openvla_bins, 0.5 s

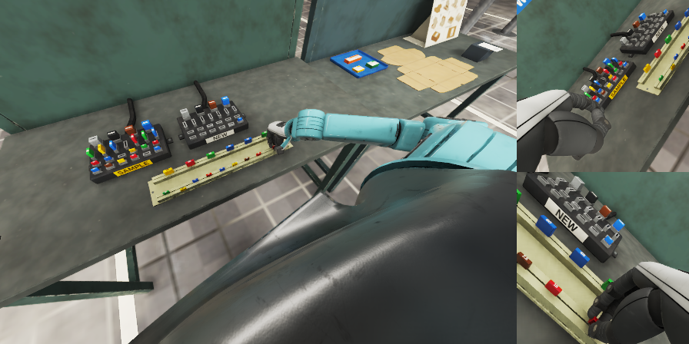R 60 -98 647, -4 48 88, -48 -78 41, 1, tips 13 39 124, 24 55 126, 6 54 126. L -428 163 241, 0 54 84, 21 82 -53, 0, tips 33 -78 95, 29 -110 121, 6 -40 64. Base. Camera 529, 0 -54 -84

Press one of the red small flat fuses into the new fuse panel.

128 129 130 128 128 128 0 128 128 128 128 128 128 128 128 128 128 128 128 128 128 128 0 128 128 128 128 128 128 128 128 128 128 128 128
